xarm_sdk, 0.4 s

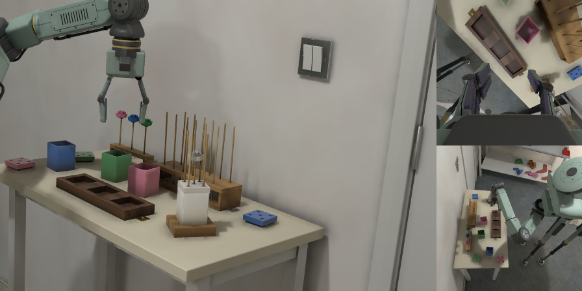R 585 -29 210, 0 0 -100, 80 -61 0, 73. Base. Camera -317 -1263 520, 68 69 -23, 72 -68 8
arm.set_servo_cartesian([585.1, -29.3, 209.8, -180.0, 0.0, 52.7])
arm.set_gripper_position(521)
base.move(0.0, 0.0, 0.0)

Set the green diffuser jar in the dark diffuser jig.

arm.set_servo_cartesian([616.4, 17.9, 178.4, -180.1, -0.2, 69.3])
base.move(-0.2, 0.1, 0.0)
